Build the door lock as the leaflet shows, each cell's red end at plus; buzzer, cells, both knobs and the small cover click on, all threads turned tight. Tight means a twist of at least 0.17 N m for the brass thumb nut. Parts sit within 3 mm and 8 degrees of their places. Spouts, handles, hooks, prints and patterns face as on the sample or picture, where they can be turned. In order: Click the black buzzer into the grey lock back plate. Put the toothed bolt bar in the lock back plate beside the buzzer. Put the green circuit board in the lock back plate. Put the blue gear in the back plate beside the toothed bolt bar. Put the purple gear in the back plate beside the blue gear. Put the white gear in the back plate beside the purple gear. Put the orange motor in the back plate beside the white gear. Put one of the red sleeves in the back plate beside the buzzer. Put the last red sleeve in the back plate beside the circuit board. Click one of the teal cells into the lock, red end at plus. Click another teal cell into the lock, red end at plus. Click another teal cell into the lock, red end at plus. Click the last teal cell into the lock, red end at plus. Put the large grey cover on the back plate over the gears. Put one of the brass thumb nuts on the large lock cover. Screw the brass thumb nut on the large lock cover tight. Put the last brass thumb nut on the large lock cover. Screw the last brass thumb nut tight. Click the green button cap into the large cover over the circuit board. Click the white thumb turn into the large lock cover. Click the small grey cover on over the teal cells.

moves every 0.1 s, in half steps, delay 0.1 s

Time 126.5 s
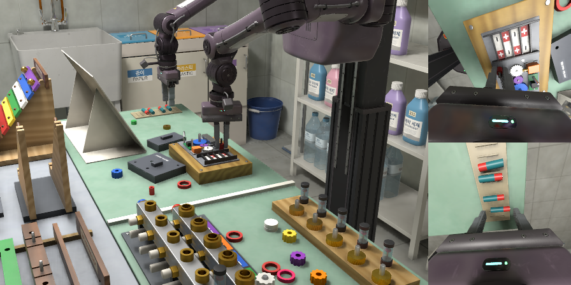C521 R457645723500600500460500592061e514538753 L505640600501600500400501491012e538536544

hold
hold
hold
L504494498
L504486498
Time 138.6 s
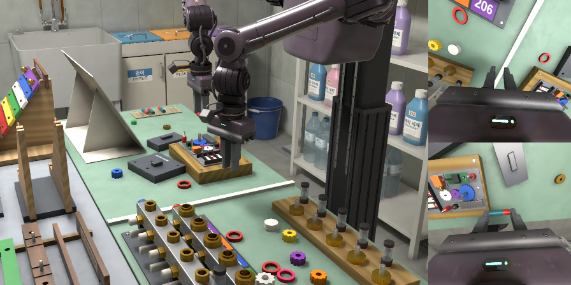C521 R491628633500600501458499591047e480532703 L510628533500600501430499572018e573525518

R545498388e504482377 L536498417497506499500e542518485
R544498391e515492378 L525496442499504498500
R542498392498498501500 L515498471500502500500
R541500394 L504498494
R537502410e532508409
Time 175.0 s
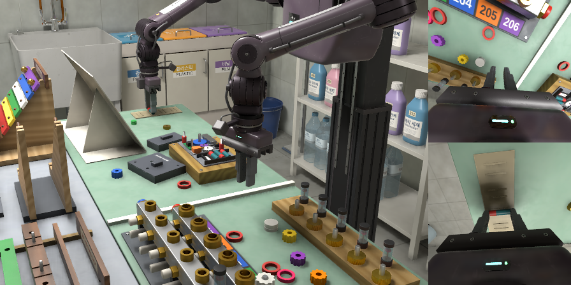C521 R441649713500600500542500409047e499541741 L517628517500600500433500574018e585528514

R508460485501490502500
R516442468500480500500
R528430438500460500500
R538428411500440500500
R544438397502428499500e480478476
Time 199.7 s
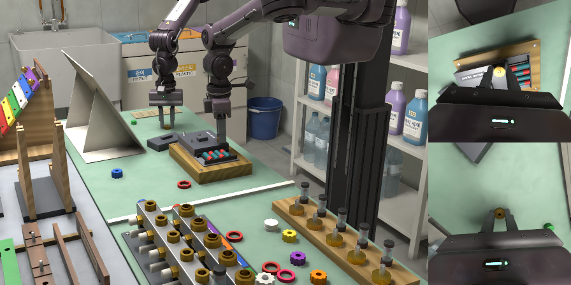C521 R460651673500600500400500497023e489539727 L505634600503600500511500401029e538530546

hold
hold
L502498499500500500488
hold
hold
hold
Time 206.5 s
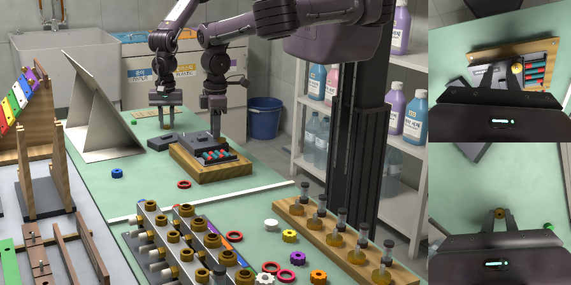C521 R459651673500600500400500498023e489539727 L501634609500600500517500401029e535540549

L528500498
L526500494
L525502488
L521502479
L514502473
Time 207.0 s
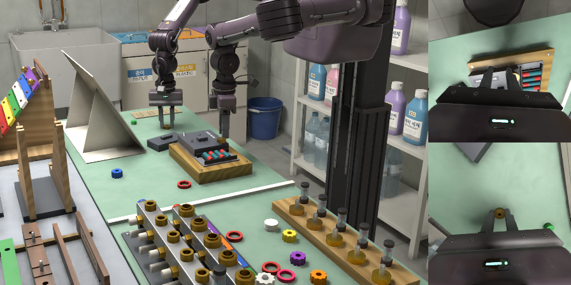C521 R459651673500600500400500497023e489539727 L507634609500600501517501401029e537541546

L507502472
L501500475
L493500477
L484500481
L479500488
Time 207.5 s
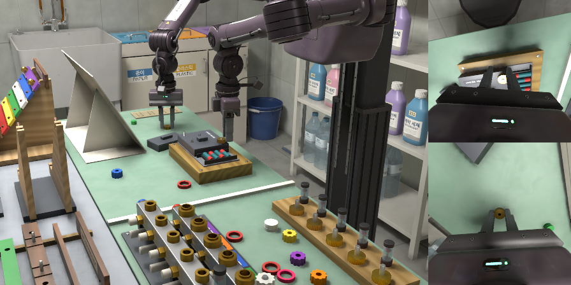C521 R460651673500600500400500497023e489539727 L509635603501600500518500402029e540541542

L476500496
L477500498
L479500499
L479500503
L482500509501500502500
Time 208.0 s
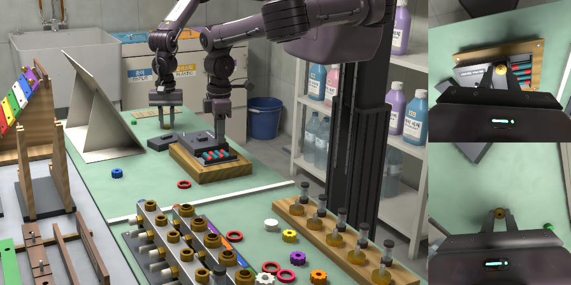C521 R459651673500600500400500497023e489539727 L503635601501600500518499402029e539541543

L486500518
L494500525e487496519
L502500528
L507500525
L514500520
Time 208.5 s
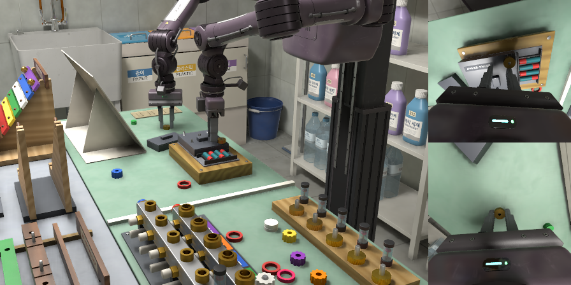C521 R459651673500600500400500497023e489539727 L499635605500600499518499402029e536540547

L521500517
L527500510
L530500503
L529500500
L528500498
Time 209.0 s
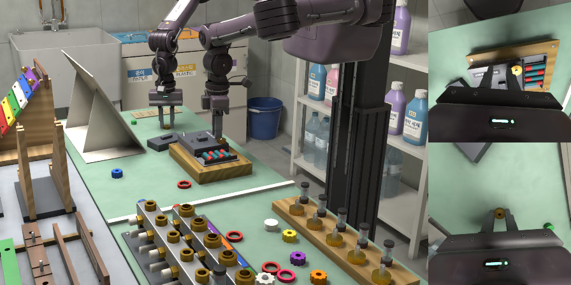C521 R459651673500600500400500497023e489539727 L502635609500600500518500402029e536541548

L528500493
L528500489
L519500480
L512500474
L507500472
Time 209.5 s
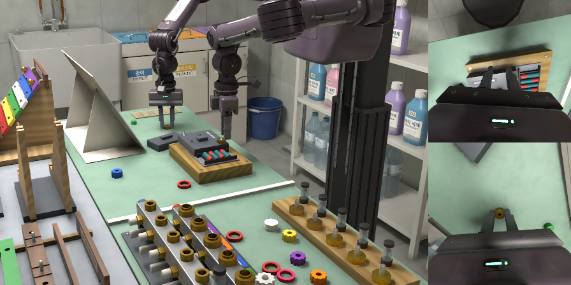C521 R460651673500600500400500497023e489539727 L508635608500600500518500402029e538542545

L501498475
L493498477
L484498481
L479498483
L481498487
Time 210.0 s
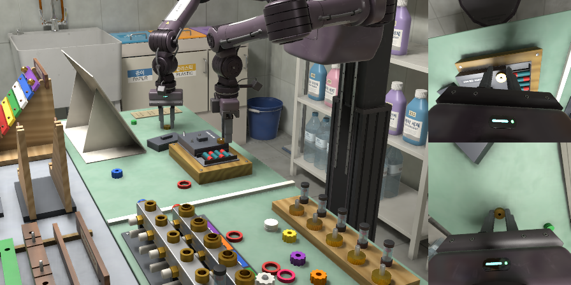C521 R460651673500600500400500497023e489539727 L508635602501600500518500402029e540541541

L489498492
hold
hold
L504500498500500500481
hold
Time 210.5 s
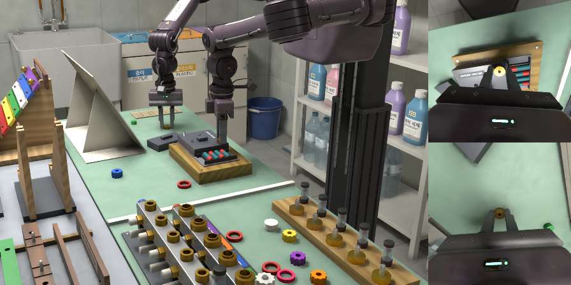C521 R459651673500600500400500497023e489539727 L505635600500600500518500402029e540541541

hold
hold
L504498498
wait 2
L504498498500532500500e495490504
L504498498500566500500
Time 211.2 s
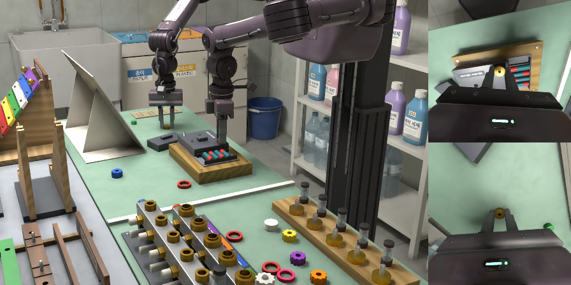C521 R459651673500600500400500497023e489539727 L505635600500600500515500401022e540541541

L504498498500590500500e494478510
L504498498500606500500
L504498498500614500500e494468510
L504498498500614500500
L504498498500614500500
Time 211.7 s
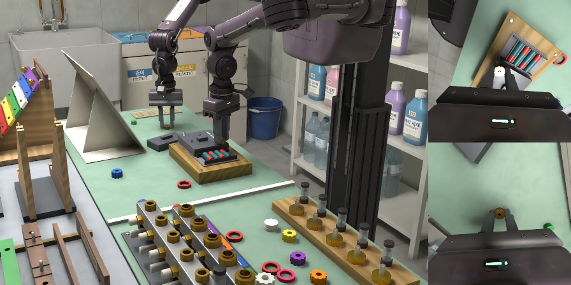C521 R459651673500600500400500497023e489540727 L505635600500600500429500430022e539534543

L504498498500614500500e492468517
L504498498500614500500
L504498498500614500500
L504498498500616500500e494466520
L504498498500616500500
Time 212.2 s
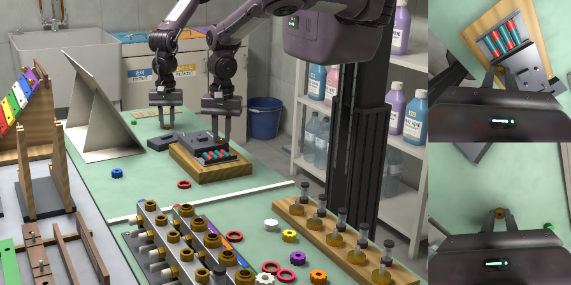C521 R459651673500600500400500497023e489540727 L505635600500600500405500530022e538526547

L504498498500614500500
L504498498500610500500e493468528
L504498498500462500500
hold
hold
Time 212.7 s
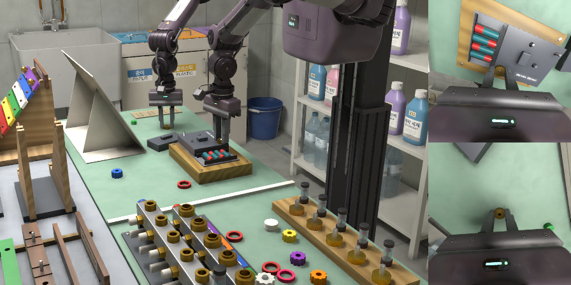C521 R459651673500600500400500497023e489540727 L505635600500600500428500570022e537520550

hold
hold
L502498499500516500500
L502498499500534500500
L502498499501546502500
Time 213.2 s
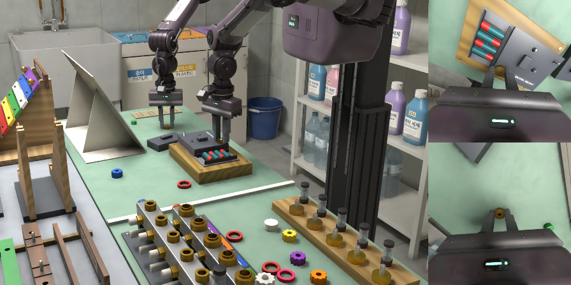C521 R459651673500600500400500497023e489540727 L505635600500600500428500569022e537521549

L504498498501546502500
L504498498500530500500
L504498498500514500500
hold
hold
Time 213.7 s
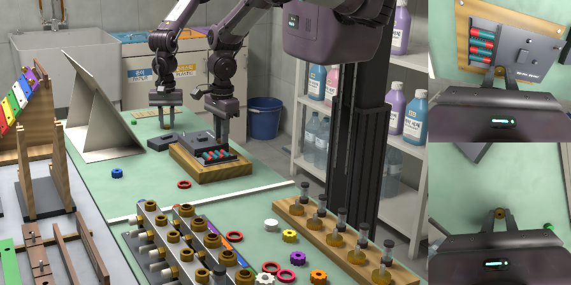C521 R459651673500600500400500497023e489540727 L505635600500600500446500584022e537520550

L504498498500506500510
L504498498500506500506
hold
hold
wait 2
L503500501
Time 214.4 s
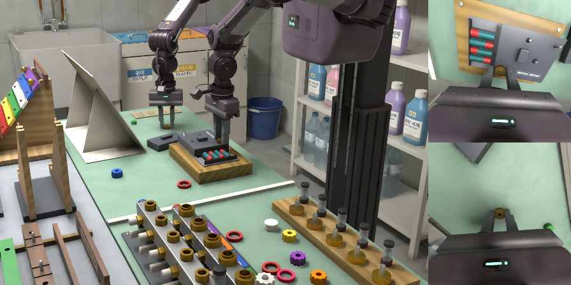C521 R459651673500600500400500497023e489540727 L505635600500600500448500585028e537519550

hold
hold
hold
R502490499 L502490499
R503480496500498500500 L505480496
R508460485500492500500 L510476480500494500500
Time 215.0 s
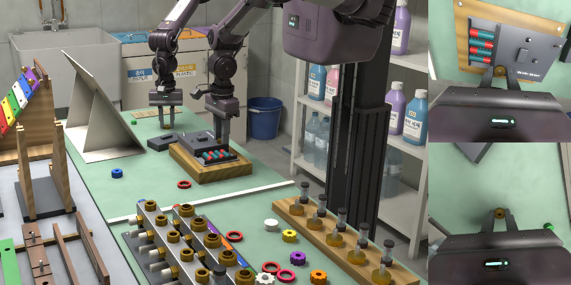C521 R459651673500600500400500497023e489539727 L505635600500600500448500585028e537519551

R513442467500482500500 L515478457500488500515e528478469
R520430435500464500500 L522486425501482502500
R531428406500446500500 L530494400501476502500
R537436390501438502500 L535500386500472500500e574526412
R537448385501436502500 L536500384500470500500e587540408
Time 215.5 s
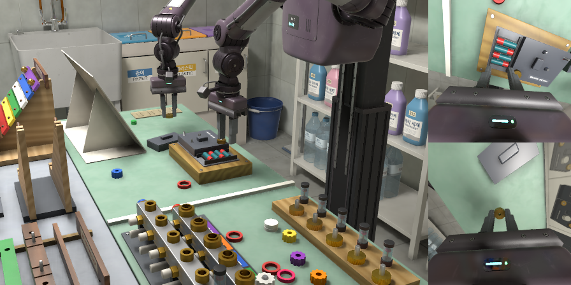C521 R463636660500600499404500471023e487534722 L509630585499600500437499578043e547515539

R537468385502434499500 L538500385500470500500e591544422
R536486388500434500500 L536500388500472500500e594538436
R537496390498434501500 L535500386499472498500e596538446
R535498395498438501500 L535498386499472498500
R528500414500450500500 L537500385498470501500
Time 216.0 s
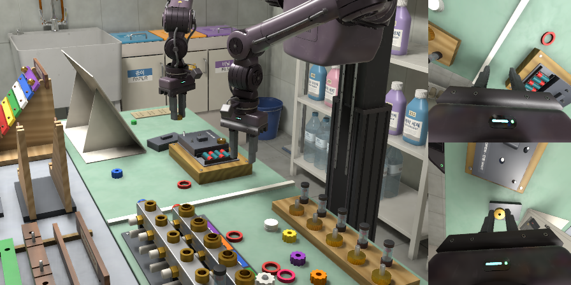C521 R473628628500600500440500420023e480528695 L518631553499600501418499557043e574526518

R521504441500466500500 L536502388498470501500e575524480
R511508471497482499500 L536512388499472498500e562528486
R504514494497494499500 L533528392500472500500e543522493
L529544402498474501500e527528496
R500502504500500500500 L525556417498478501500e514534498
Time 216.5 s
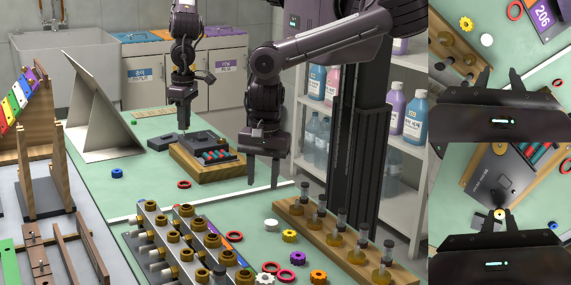C521 R478630613500600500465500406023e480529681 L528634521500600501405499533043e594532512

Re502498490 L518548445498486501500
R501498502 L510530473498494501500
L502512495
hold
hold
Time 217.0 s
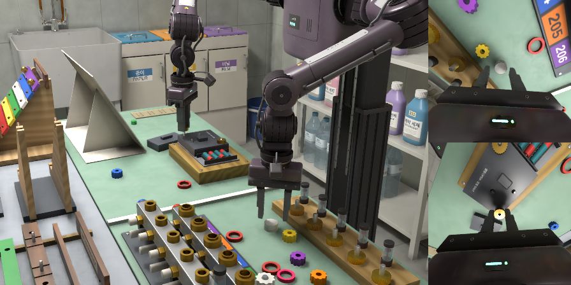C521 R477631613500600500465500406023e480528681 L532645508499600500402499522043e596536512

L501498502
hold
hold
R500498504 L500498504
R501500506 L499498507
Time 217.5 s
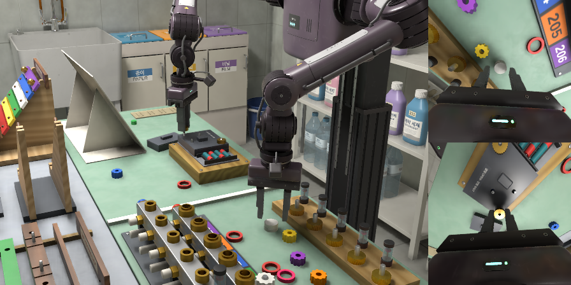C521 R477631614500600500465500406023e480529681 L532645508499600500402499522043e596536512

R501500506
hold
hold
hold
R501500502
R502502504
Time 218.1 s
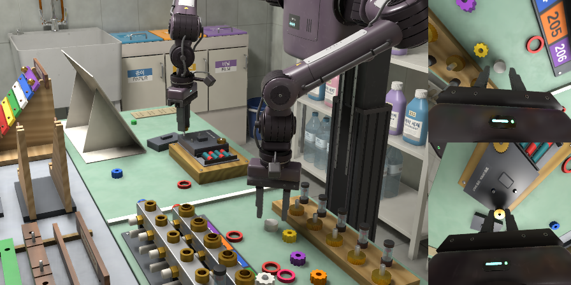C521 R477631614500600500465500406023e480529681 L532645508499600500402499522043e596536512

R504508503
R502514504
R501514502
R501510502
R501506502
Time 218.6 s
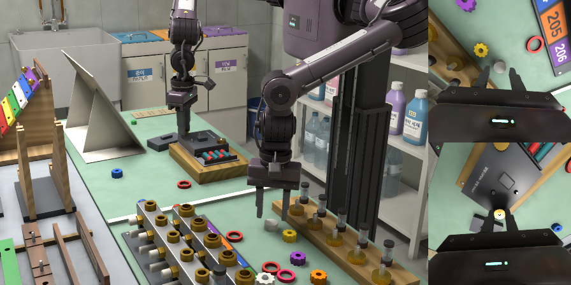C521 R477634614500600500465500406023e480530681 L532645508499600500402499522043e596536512

hold
hold
hold
R501500502500530500500
R501500502500562500500
R501500502500584500500
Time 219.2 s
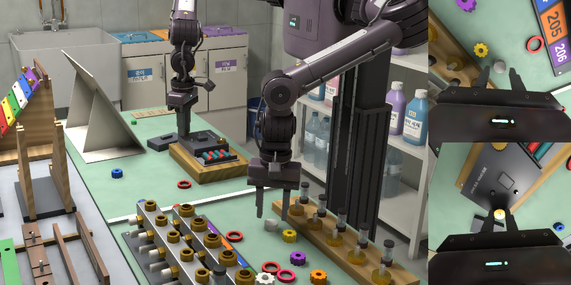C521 R477635614500600500457500410023e480531681 L532645508499600500402499522043e596536512

R501500502500598500500
R501500502500606500500
R501500502500608500500e499522503
R501500502500608500500e501504497
R501500502500606500500e500502496
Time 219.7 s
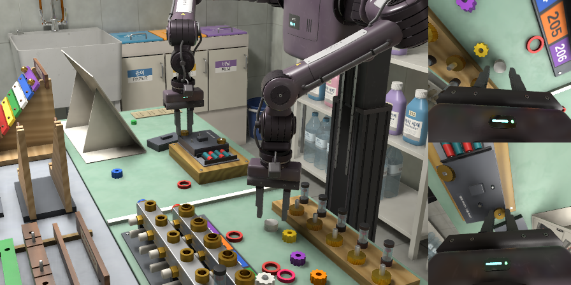C521 R477635614500600500402500479023e479538683 L532645508499600500402499522043e596536512

R501500502500606500500e500500496
R501500502500606500500
R501500502500606500500e500502496
R501500502499608498500e500500496 Le496500500
R501500502499608498500e501496493 Le495502503
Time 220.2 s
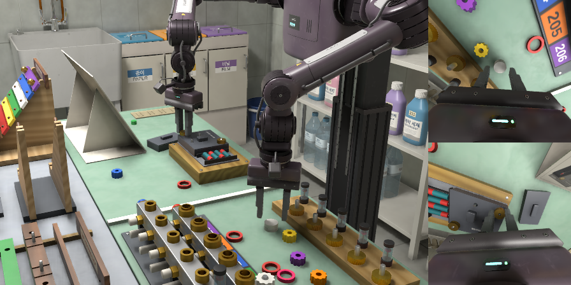C521 R477635614500600500431500572023e479538683 L532645508499600500402499522043e596537512

R501500502500604500510
R501500502500590500506e500502496
R501500502499572498500e500494496
R501500502500542500500
R501500502500508500500
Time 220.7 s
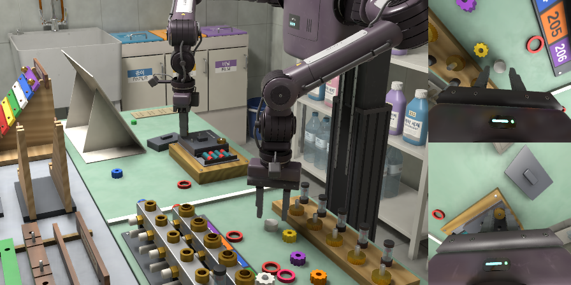C521 R477635614500600500512500599030e480537683 L532645508499600500402499522043e596537512

R501498502500470500500
R502498504500440500500
R502498504498414501500
R502498504498396501500e504472485
R501498502500390500500e503474488
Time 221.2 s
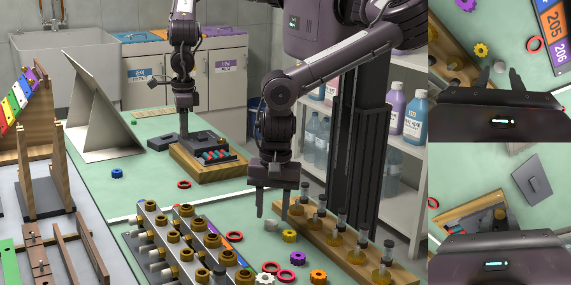C521 R477635614500600500477500597029e480535682 L532645508499600500402499522043e596537512

R501498502500390500500
R501500502500390500500
R501498502498392501500
R502498504500406500500
R502498504500426500500
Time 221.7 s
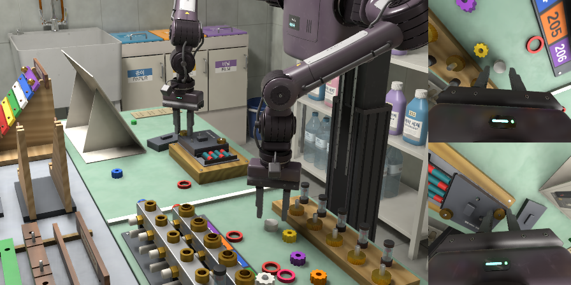C521 R477635614500600500404500529029e481528679 L532645508499600500402499522043e596537512

R502498504500458500500
R501498502
hold
hold
hold
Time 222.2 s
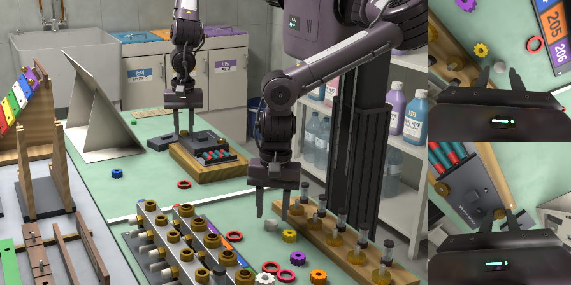C521 R477635614500600500400500494029e481525677 L532645508499600500402499522043e596537512

R497500493
R492500484
R492498479
R486498480498500501500 L501498502
R479498488
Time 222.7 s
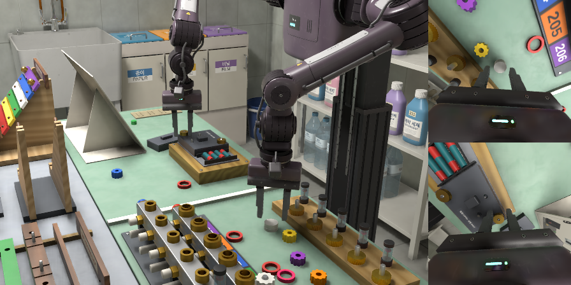C521 R477635610501600500400501494030e482526674 L532645508499600500402499522043e596537512

R474498497
R476498505
R477498508
R482498513 L504496503500498500500
R488498521
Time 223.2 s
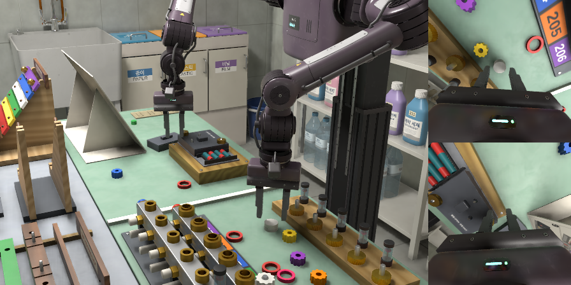C521 R470635609500600499400500494029e482526673 L532645508499600500402499522043e596537512

R493498528
R500498529
R504498527 L502498504
R504498527
R507498525
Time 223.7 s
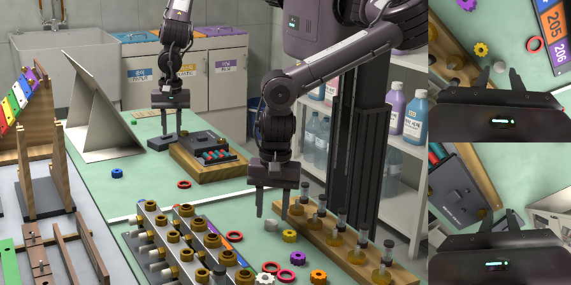C521 R468635615500600499400499494029e481526678 L532645509499600500402499521043e596537512

R515498522
R520498515
R526498508
R528498502
R525498497
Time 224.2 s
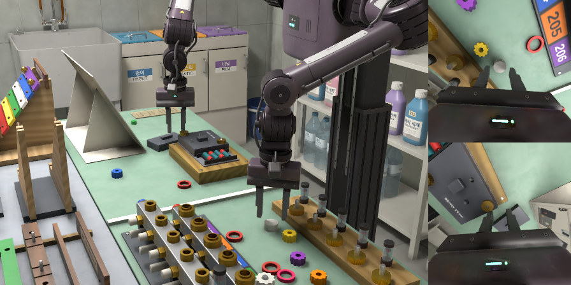C521 R472635619500600500400500494029e481525682 L532645509499600500402499521043e596537512

R524498489e502496486
R519498480
R510498473
R502498471
R499498474
